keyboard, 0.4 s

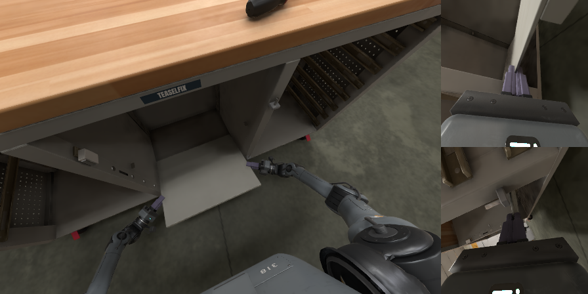R 172 874 275, -96 16 24, 10 97 -23, 4. L -330 878 77, 55 14 82, 10 97 -23, 4. Base. Camera 1118, 0 91 41, 100 0 0

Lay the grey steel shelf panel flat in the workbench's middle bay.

R> a3 f7 w6 i1 l2 z40 L> a3 f5 w6 k1 e1 j2 z40
